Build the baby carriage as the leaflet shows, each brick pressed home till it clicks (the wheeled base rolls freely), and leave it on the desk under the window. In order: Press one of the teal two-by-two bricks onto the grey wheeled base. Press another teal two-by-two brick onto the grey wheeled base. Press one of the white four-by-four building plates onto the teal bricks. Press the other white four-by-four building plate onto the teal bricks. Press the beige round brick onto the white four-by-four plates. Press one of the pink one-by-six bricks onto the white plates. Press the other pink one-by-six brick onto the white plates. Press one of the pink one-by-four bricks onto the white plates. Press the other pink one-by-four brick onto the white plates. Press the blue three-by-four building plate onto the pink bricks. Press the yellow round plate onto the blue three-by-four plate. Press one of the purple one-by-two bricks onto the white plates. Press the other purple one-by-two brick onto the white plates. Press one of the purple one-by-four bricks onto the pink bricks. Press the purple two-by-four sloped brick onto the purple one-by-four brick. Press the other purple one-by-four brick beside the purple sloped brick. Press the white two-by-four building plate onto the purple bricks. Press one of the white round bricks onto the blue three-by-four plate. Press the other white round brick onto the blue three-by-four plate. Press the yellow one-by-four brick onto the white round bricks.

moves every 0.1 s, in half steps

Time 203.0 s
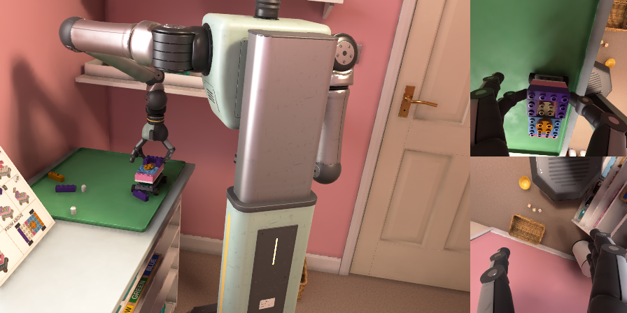C523 R534657610500600501406500467126t500425645i523574647m500574647r477574647e582630539 L439658592498600503599502489057t500537638i523422645m500463640r477423645e389546555

hold
L500498497
hold
L501500501
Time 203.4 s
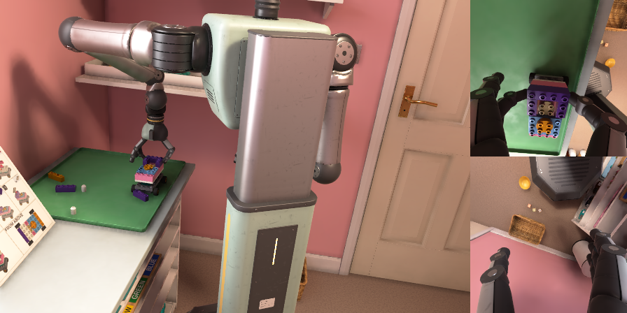C523 R533657610500600501406500467126t500425645i523574647m500574647r477574647e582630539 L439658592498600503599502489057t500537638i523422645m500463640r477423645e389546555

L502500504
L502498510
L502498515
L504500522
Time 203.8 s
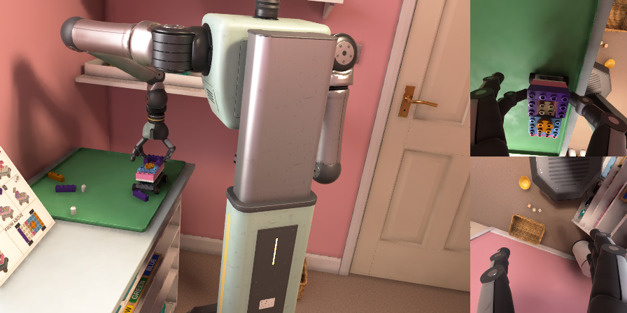C523 R533657610500600501406500467126t500425645i523574647m500574647r477574647e582630539 L439658594498600503599502489057t500538638i523422645m500463640r477423645e389546556

L506500524
L506500524
L504498522
L503498521
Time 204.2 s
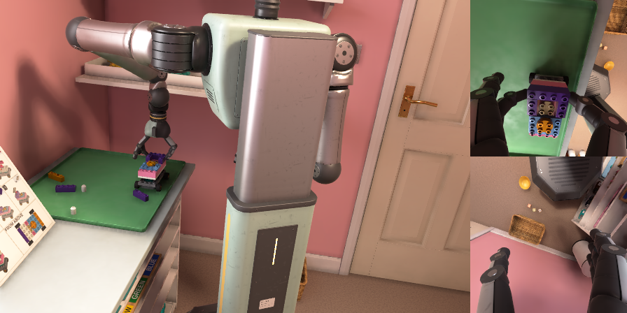C523 R534657610500600501406500467126t500425645i523574647m500574647r477574647e582630539 L440658600498600502599502489057t500538638i523422645m500463640r477423645e392546559

L504500520
L503500511
L502498507
hold
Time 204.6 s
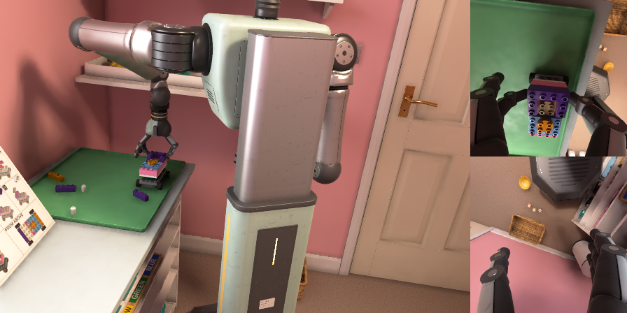C523 R534657610500600501406500467126t500425645i523574647m500574647r477574647e582630539 L440658603498600503599502489057t500538638i523422645m500463640r477423645e393546561

hold
L501500499
hold
hold
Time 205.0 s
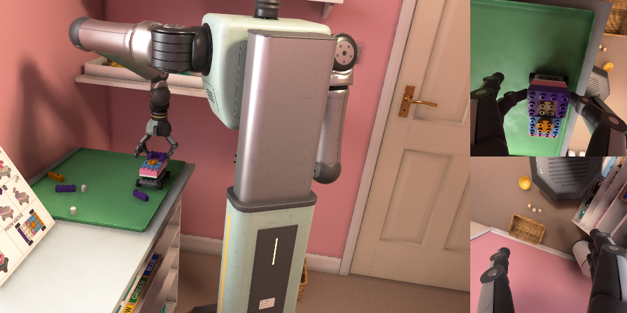C523 R534657610500600501406500467126t500425645i523574647m500574647r477574647e582630539 L440658603498600503599502489057t500538638i523422645m500463640r477423645e393546561

hold
hold
L500500497
hold
hold
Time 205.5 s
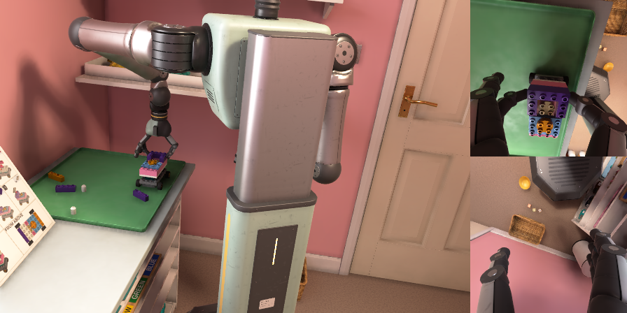C523 R534657610500600501406500467126t500425645i523574647m500574647r477574647e582630539 L440658603498600503599502489057t500538638i523422645m500463640r477423645e393546561

hold
hold
Lt500488497m500519496
L501498499t500499500m500501500
Lt500501501m500500501
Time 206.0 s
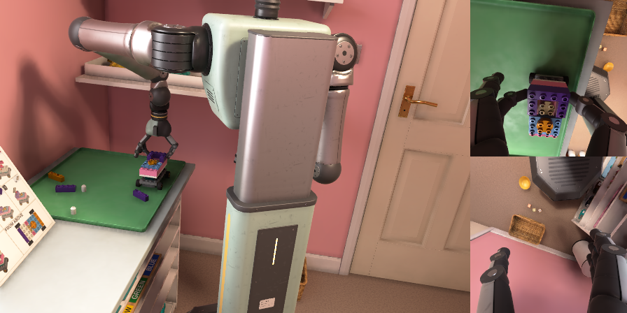C523 R534657610500600501406500467126t500425645i523574647m500574647r477574647e582630539 L440658602498600503599502489058t500539638i523422645m500463640r477423645e393546561

Lt500500502m500500502
Lm500500503
L501496499t500499502i500498499m500500503r500498499
L501484499t500501505m500498505
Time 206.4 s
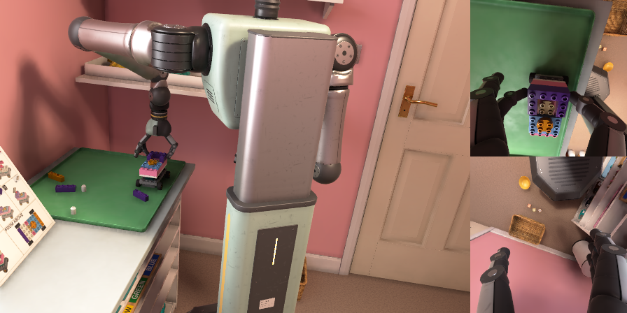C523 R533657610500600501406500467126t500425645i523574647m500574647r477574647e582630539 L440657602498600502599502489062t500540640i523422645m500460644r477422645e393546561

L501468499t500502506m500498505
L500448497501498499500m500499503
L494440495500492500500t500501501i500492496m500500499r500492496
L482456490501474501500t500503500i500487493m500498499r500488493
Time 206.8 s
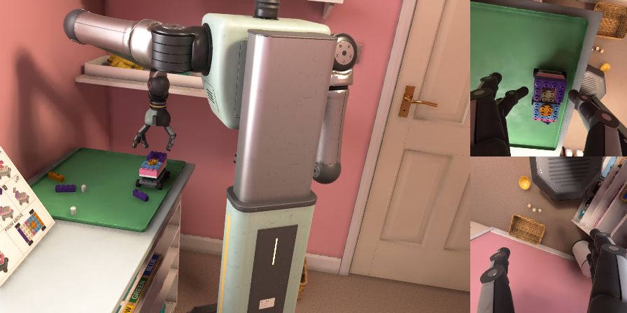C523 R534657610500600501406500467126t500425645i523574647m500574647r477574647e582630539 L439647602498600503600502494065t500542645i523417643m500459647r477418643e391541558

L471478482501456501500i500486492r500483490
L459492474503442500500i500487491e476496457
L453498471503434500500i500489492m500498500r500491494
L452500470501432501500t500501500i500491493r500493494
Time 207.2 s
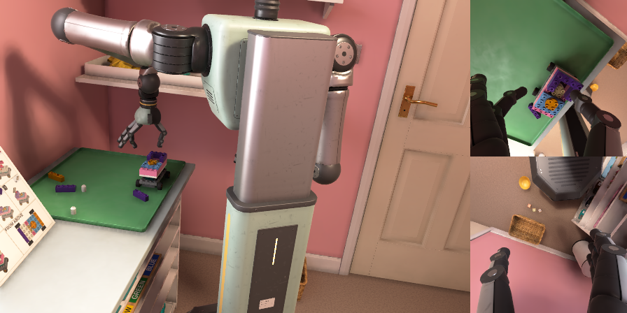C523 R533657610500600501406500467126t500425645i523574647m500574647r477574647e582630539 L429645597497600504592502538071t500545645i523401632m500456646r477403634e386540549

L453498471501432501500r500494495
L453498471501432501500
L452498470502430504500
L453500471502430504500
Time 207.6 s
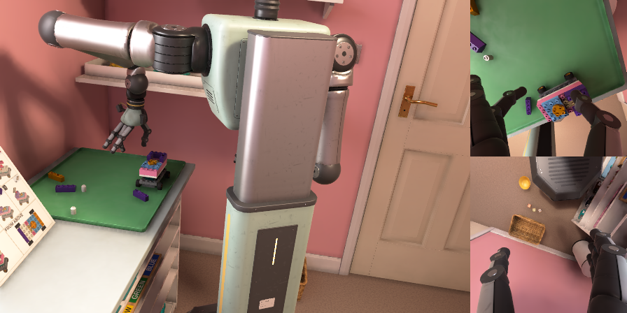C523 R533657610500600501406500467126t500425645i523574647m500574647r477574647e582630539 L418645590493600503561502580072t500546645i523398630m500456646r477398629e382542539

L453500471500432503500e490500467
L453498471500432503500e493496469
L453498471500432503500
L453498471499430504500
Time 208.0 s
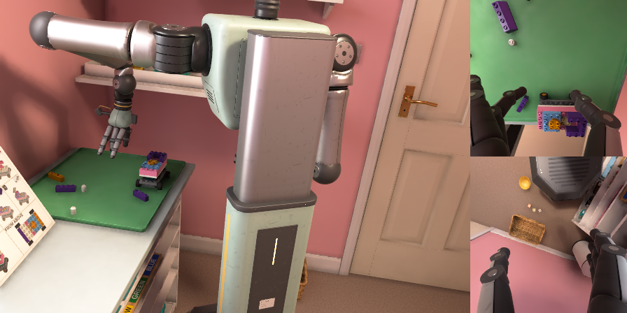C523 R533657610500600501406500467126t500425645i523574647m500574647r477574647e582630539 L408645584491600499513503599072t500546645i523398630m500456646r477398629e379542531

L452498473499430504500
L453500471497430503500
L452498470497432503500
L452496473500432503500
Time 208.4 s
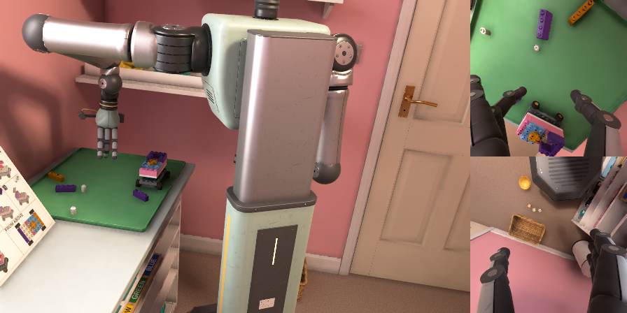C523 R533657610500600501406500467126t500425645i523574647m500574647r477574647e582630539 L396645578491599492461504592072t500546645i523398630m500456646r477398629e378543524

L453498471499432501500
L453498471497432503500e496496478
L452498473497432503500
L452500473496432502500
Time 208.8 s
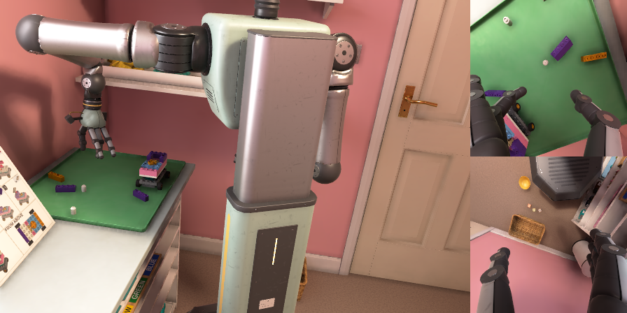C523 R533657610500600501406500467126t500425645i523574647m500574647r477574647e582629539 L385646572495599487420504560072t500546645i523398630m500456646r477398629e377543518

L453508471497432500500
L450528472497430500500
L450552472497432500500
L452574473497434500500
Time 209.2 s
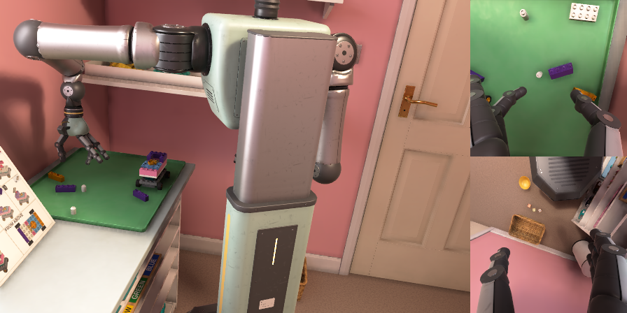C523 R533657610500600501406500467126t500425645i523574647m500574647r477574647e582629539 L374654566503599484401505512072t500546645i523398630m500456646r477398629e377546515

L458582475497440500500
L468566479497452500500
L479542487500468500500
L491518492501484501500
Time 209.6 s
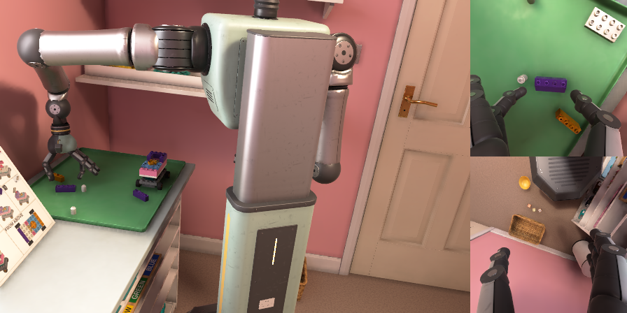C523 R533657610500600501406500467126t500425645i523574647m500574647r477574647e582629539 L368667562509598484402506480072t500546645i523398630m500456646r477398629e378552517

hold
hold
hold
L501498501
hold
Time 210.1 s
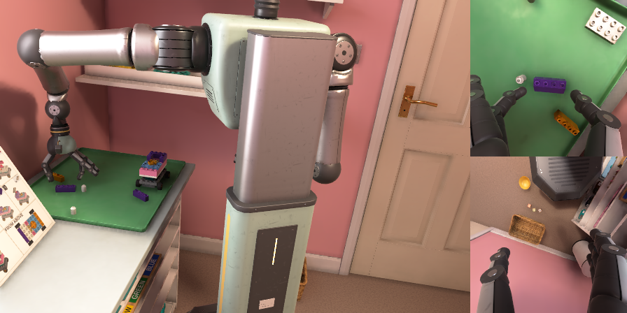C523 R533657610500600501406500467126t500425645i523574647m500574647r477574647e582629539 L368667562508598484402505479072t500546645i523398630m500456646r477398629e378552517

L503504500
L503512497e499500516
L504524496500502500500e501506517
L504536498
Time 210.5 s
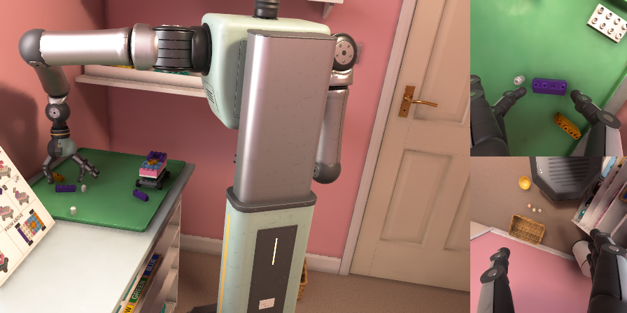C523 R533657610500600501406500467126t500425645i523574647m500574647r477574647e582629539 L368671562508598484402505480072t500546645i523398630m500456646r477398629e378552519

L503536500500500500500t500497496m500504495
L503520500t500494492m500507491
L501506499t500491487m500510487
L501502499t500492490m500504493
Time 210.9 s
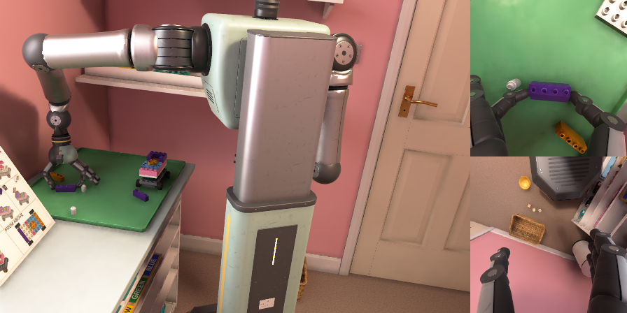C523 R533657610500600501406500467126t500425645i523574647m500574647r477574647e582630539 L368676562508598484402505480061t500541639i523398630m500462638r477398629e378555521

Lt500495499m500505501
Lt500489503i500503503m500519500r500504503
Lt500481501i500506505m500533493r500506505
Lt500477498m500536488r500506505
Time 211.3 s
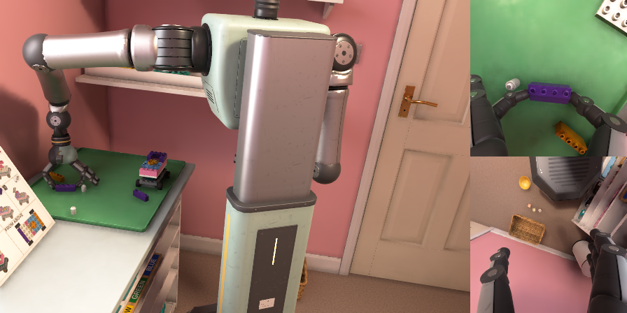C523 R533657610500600501406500467126t500425645i523574647m500574647r477574647e582630539 L368676562509598484402505480058t500540639i523400632m500464639r477400631e378555521

L504490498t500475493i500506505m500534486r500506505
L506476500t500474491i500506505m500532486r500506505
L517456508500502500500t500474490i500507505r500507505
L533434517500504500500r500507504
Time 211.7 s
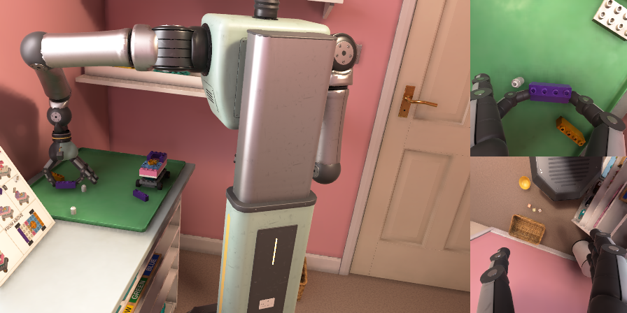C523 R533657610500600501406500467126t500425645i523574647m500574647r477574647e582630539 L369672563508598484402505480057t500539640i523407637m500465639r477407637e378553519

L550422526500506500500m500533486r500507504
L560420529500508500500t500476491i500504503r500507504
L567424533499510499500i500505503r500507504
L571430537499510499500i500504502r500507504e501476523
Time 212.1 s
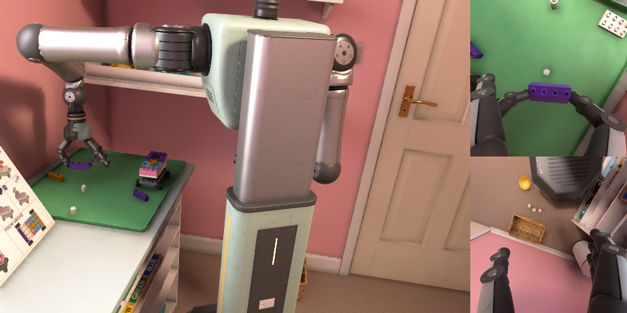C523 R534657610500600501406500467126t500425645i523574647m500574647r477574647e582630539 L381655569508598484401505486057t500539639i523412641m500464638r477416642e377548517

Re497500500 L579444541500510500500i500501500r500507503e502472542
L586464545499512501500i500501501e506476559
L590480546499512499500i500504502e511482569
L593492549499512499500i500503502e514480580
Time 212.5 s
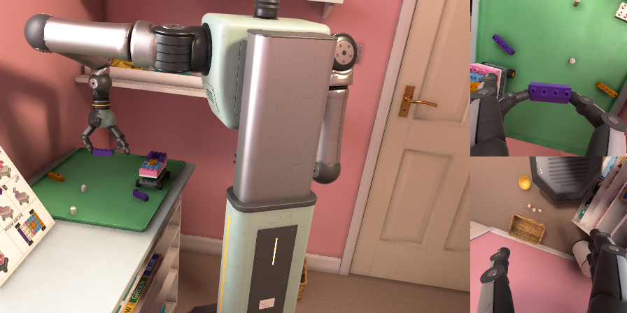C523 R533657610500600501406500467126t500425645i523574647m500574647r477574647e582629539 L399647579506598483400505495057t500539639i523415642m500464638r477423645e379543528

L593496549500512500500i500499499e520484582
L593498549500512500500i500500499
L593498549500512500500
L595498550501512499500i500503501
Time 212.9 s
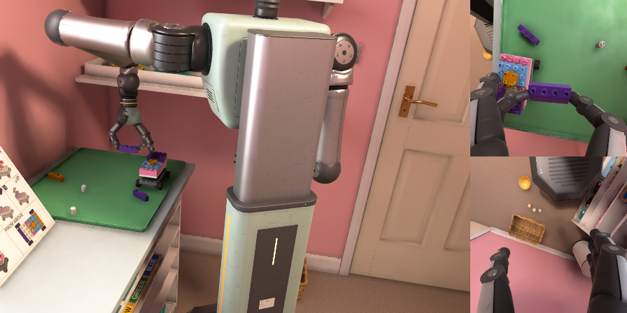C523 R533657610500600501406500467126t500425645i523574647m500574647r477574647e582629539 L419646590504598482400505504057t500539639i523417643m500464638r477423645e385541547

L592498547501512499500i500505502e541498580
L586502545500512500500e550482585
L570508536500510500500e549490571
L548516524500506500500e534508546
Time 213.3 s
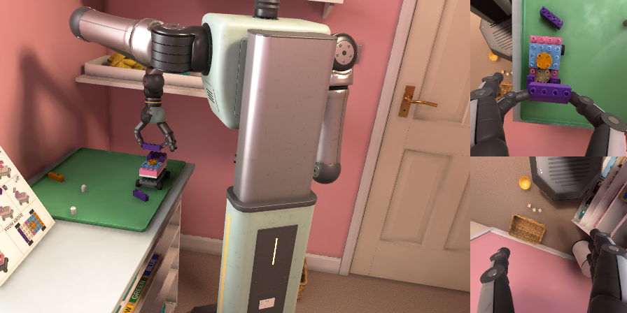C523 R534657610500600501406500467126t500425645i523574647m500574647r477574647e582630539 L437647600503598482401505512057t500539639i523422645m500464638r477423645e395540564

L528518511e517514526
L510508504501502499500e508504510
hold
hold
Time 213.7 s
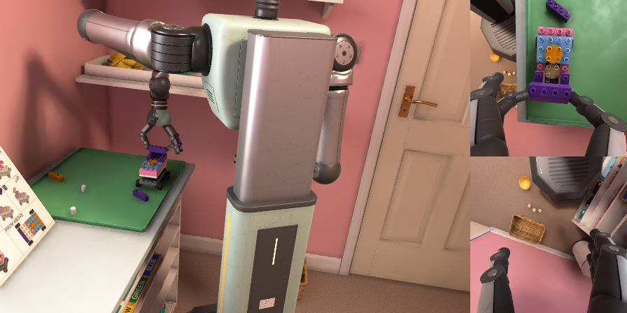C523 R533657610500600501406500467126t500425645i523574647m500574647r477574647e582630539 L441650602503598482401505514057t500539639i523422645m500464638r477423645e397541567

hold
hold
L497502500494498500500
L497506500490498502500
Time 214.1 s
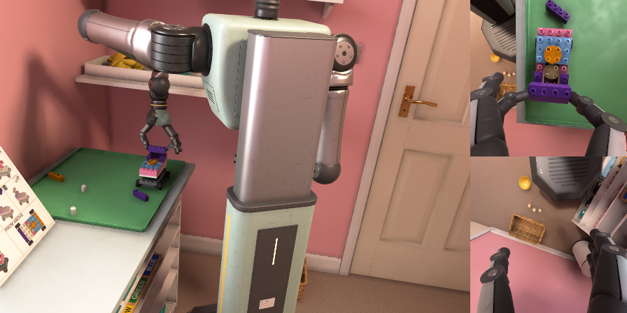C523 R534657610500600501406500467126t500425645i523574647m500574647r477574647e582630539 L440650602503598480401506513057t500539639i523422645m500465638r477423645e398541568

L500506500
L501506499
L500506497
L501506499
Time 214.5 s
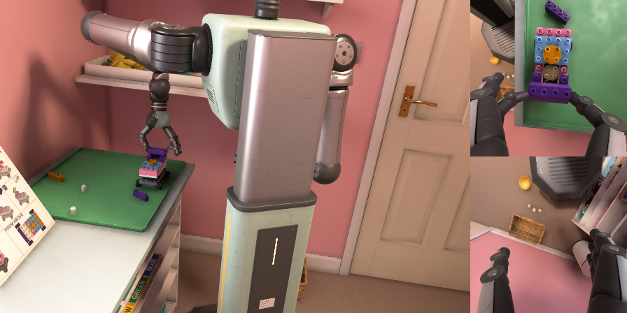C523 R534657610500600501406500467126t500425645i523574647m500574647r477574647e582630539 L440652602502597478401505513057t500539639i523422645m500465638r477423645e399542569

L501510499
L501514499
L501518499
L501520499
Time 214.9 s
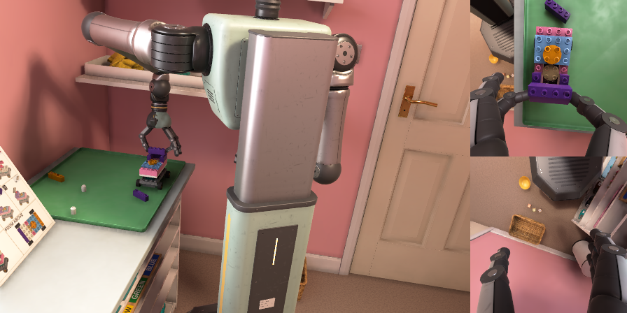C523 R534657610500600501406500467126t500425645i523574647m500574647r477574647e582630539 L440653602502598478401505513057t500539638i523422645m500465636r477423645e400543570

L501520496
hold
hold
L503504494t500477494m500532490
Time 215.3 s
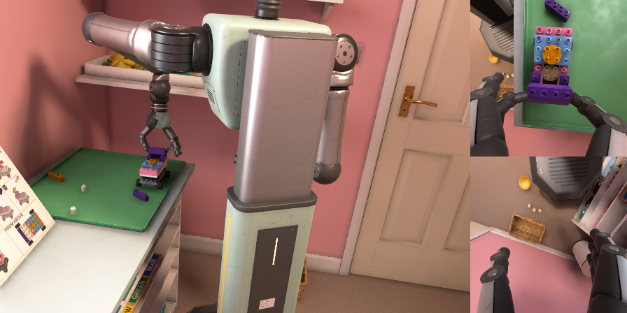C523 R534658610500600501406500467126t500425645i523574647m500574647r477574647e582630539 L440653602502598478401505513057t500539637i523422645m500465636r477423645e400543570

L503492494
L501490496t500477494m500530490
L500490497
hold
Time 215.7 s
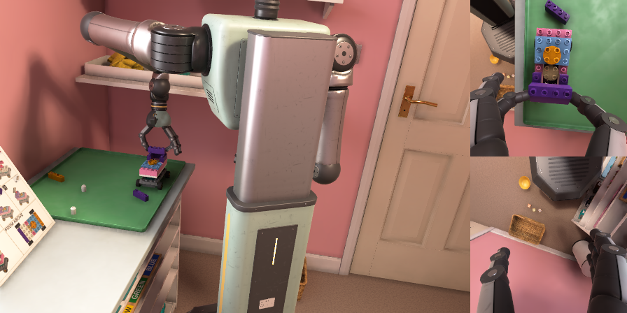C523 R533657610500600501406500467126t500425645i523574647m500574647r477574647e582630539 L440652602502598478401505513057t500540638i523422645m500465636r477423645e399542569

hold
hold
hold
L503500500499500501500t500475493m500531489
L504500501499500504500
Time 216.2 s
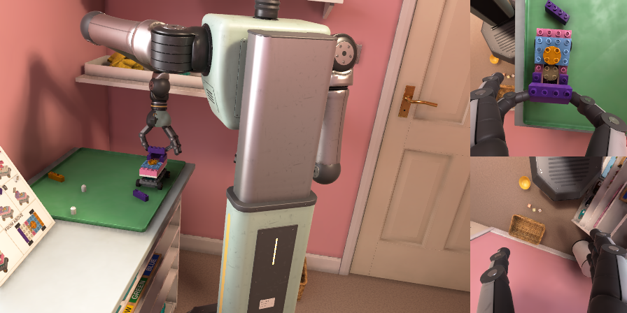C523 R533657610500600501406500467126t500425645i523574647m500574647r477574647e582630539 L440652602502597478401505513057t500540638i523422645m500465636r477423645e399542569

L503502500
L501502499
L501504499
L501506499
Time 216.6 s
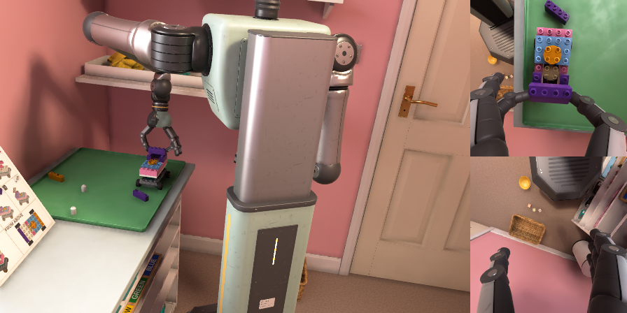C523 R534657610500600501406500467126t500425645i523574647m500574647r477574647e582630539 L440652602500597477401503513057t500540639i523422645m500465636r477423645e400543570

L501510499
L501514499
L503518497
L501520496
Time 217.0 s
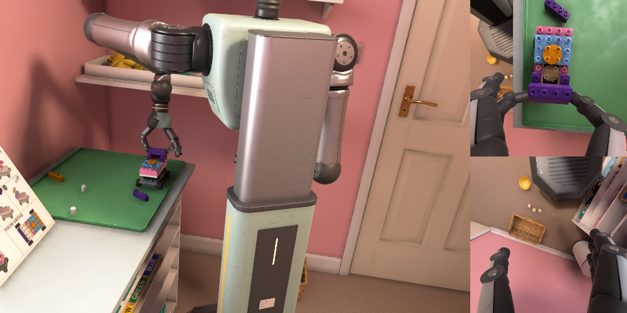C523 R534657610500600501406500467126t500425645i523574647m500574647r477574647e582630539 L440654602500598478401503513057t500539639i523422645m500465636r477423645e401544571

L501516496
hold
hold
hold
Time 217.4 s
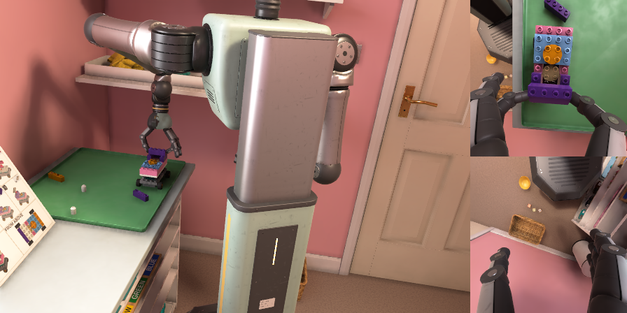C523 R534657610500600501406500467126t500425645i523574647m500574647r477574647e582630539 L440654602500598478401503513057t500539638i523422645m500465636r477423645e401544571

L503506494t500488498m500517497
L503500494t500501500m500501501
L501498496t500500501m500500502
Lm500500502
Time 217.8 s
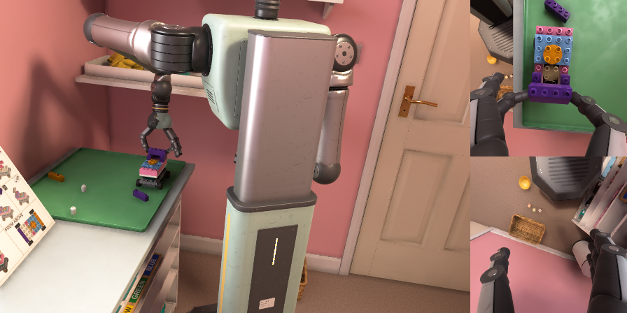C523 R534657610500600501406500467126t500425645i523574647m500574647r477574647e582630539 L440654602500597478401503513060t500541639i523422645m500463637r477423645e401544571

Lt500499502m500500502
L501498496t500500502i500498499m500500503r500498499
L503484497t500504507i500497499m500496509r500497499
L501466496t500505506i500488494m500493509r500486493
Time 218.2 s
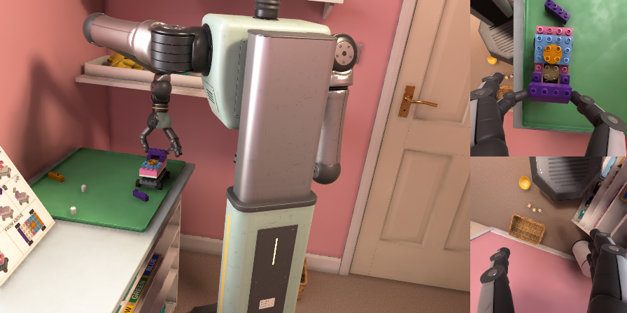C523 R534657610500600501406500467126t500425645i523574647m500574647r477574647e582630539 L440652602500597477401503513064t500543642i523421644m500461642r477421644e400543570

L499448486503504500500i500486492m500495506r500483491
L498440472506510500500t500508501i500480486m500501501r500479486e479448473
L493454448507518501500t500497500i500488492m500516498r500489492e472454462
L491478430510524501500t500506499i500489492m500499499r500492493e463476448
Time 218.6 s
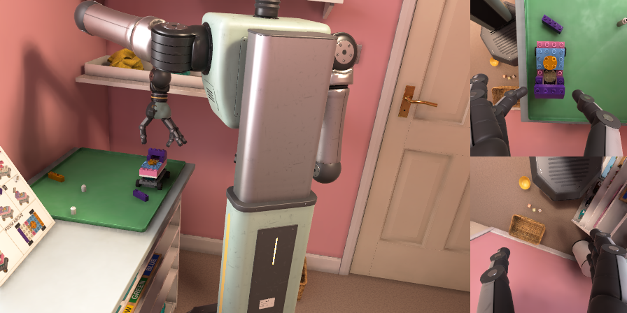C523 R534657610500600501406500467126t500425645i523574647m500574647r477574647e582629538 L439642596499598481402503521072t500550646i523402633m500460647r477401633e396534564

L490496421510526498500t500501499e458494439
L489500420511526497500t500499499
L487512419510526498500t500493500i500500499m500505500r500497497
L490524421510526498500t500484499i500503502m500520497r500501500
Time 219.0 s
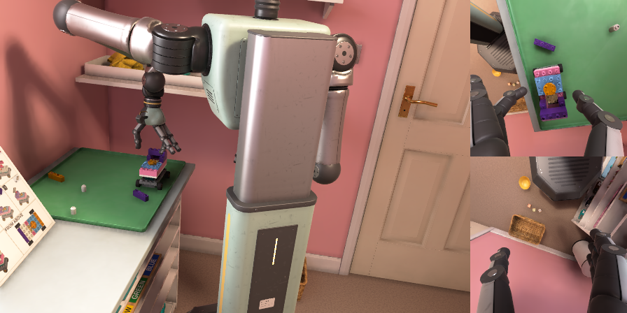C523 R533657610500600501406500467126t500425645i523574647m500574647r477574647e582630539 L436642579497599490408502540074t500549645i523398630m500457646r477400632e386535549

L493550424511526497500t500498500i500499499m500498500r500497497
L492574428511524497500i500498498e469566424
L491586435508522497500t500505500i500497498r500496496e476584419
L491586444507518498500i500496496r500496496e486572431
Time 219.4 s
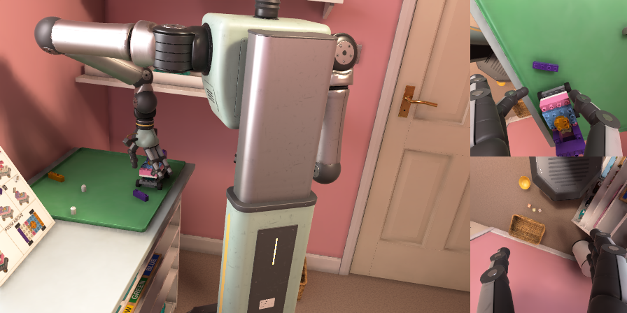C523 R533657610500600501406500467126t500425645i523574647m500574647r477574647e582629539 L434657563499600497417501556070t500545645i523401633m500457647r477402633e380548533

L495566466504512498500m500498500e493550454
L498542485e498536472
L501518496r500496496
L503506497503500500500
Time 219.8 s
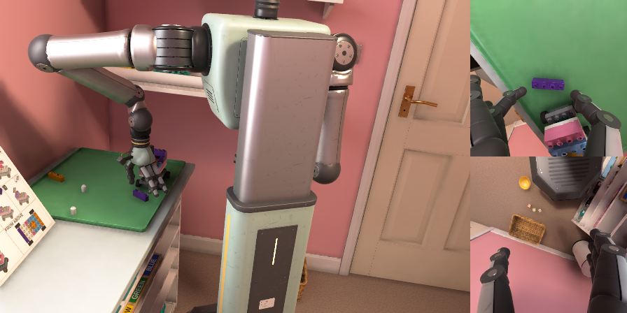C523 R533657610500600501406500467126t500425645i523574647m500574647r477574647e582630539 L433668558500600499420500561072t500546645i523398629m500456646r477403634e379556526

L503498500
L501498499500500500500
hold
Lr500496497
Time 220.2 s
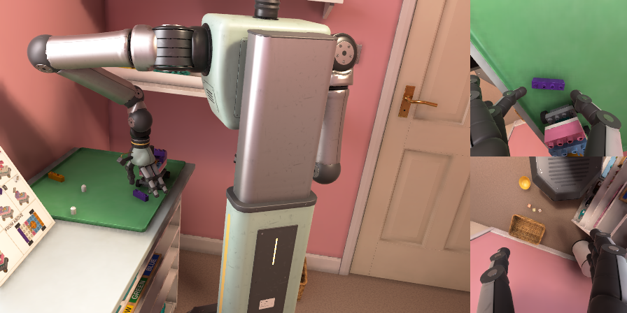C523 R533657610500600501406500467126t500425645i523574647m500574647r477574647e582630539 L433668558500600500420500561072t500546645i523398629m500456646r477403634e379556526

hold
hold
L503498500r500496496
L503496500
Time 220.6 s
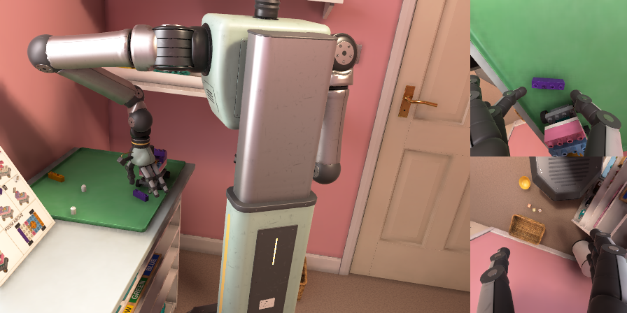C523 R533657610500600501406500467126t500425645i523574647m500574647r477574647e582630539 L433668559500600500420500561072t500546645i523398629m500456646r477401632e379556526

Lr500496497
L503498500
hold
hold
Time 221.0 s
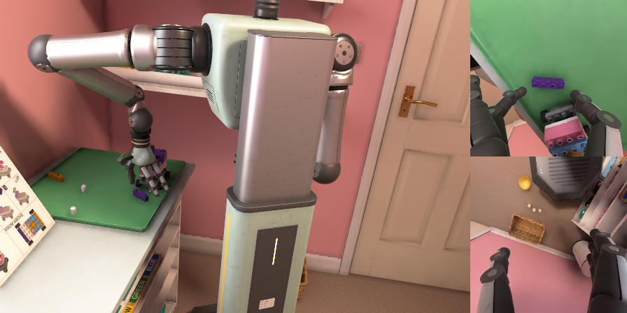C523 R533657610500600501406500467126t500425645i523574647m500574647r477574647e582630539 L433667559500600500420500561072t500546645i523398629m500456646r477397629e379556526

L504508496
L504520493
L503532494
L501538499t500499498m500502498
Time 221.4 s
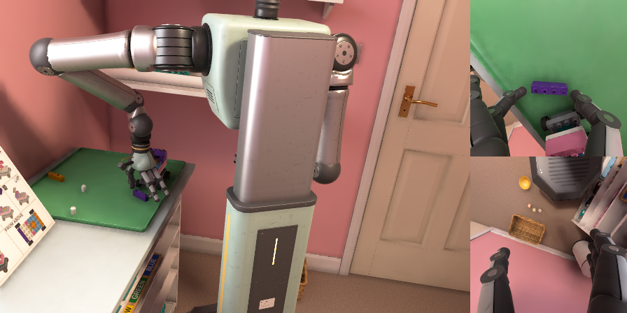C523 R533657610500600501406500467126t500425645i523574647m500574647r477574647e582630539 L433673558500600500421500561072t500546645i523398629m500456646r477397629e380558527

L503530500t500495493m500506493
L503514500t500492489m500509489
Lt500491487m500504493
Lt500497496m500501498
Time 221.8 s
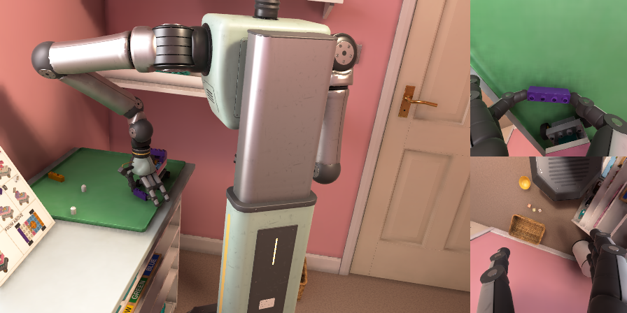C523 R533657610500600501406500467126t500425645i523574647m500574647r477574647e582630539 L434676558500600500421500561060t500539635i523398629m500461638r477397629e380561528

Lt500494503i500502502m500513501r500503503
Lt500486503i500504504m500528495r500506505
Lt500478499i500506505m500537488
L500496500t500476496i500506505r500506505
